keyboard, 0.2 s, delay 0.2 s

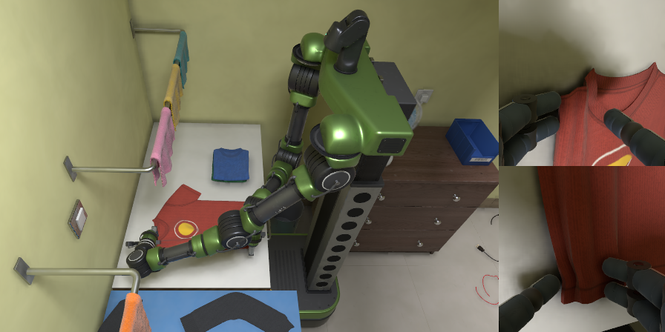R 62 1267 737, -6 96 26, -2 -26 97, 36, tips 0 -27 145, 12 26 146, -12 26 146. L -320 1262 727, -1 87 50, -2 -50 87, 36, tips 0 27 145, 12 -26 147, -12 -26 146. Base. Camera 2075, 3 73 68, 100 -5 0

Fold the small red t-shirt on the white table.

R> r8 w1 k3 l1 x1 L> d2 r9 s4 x1
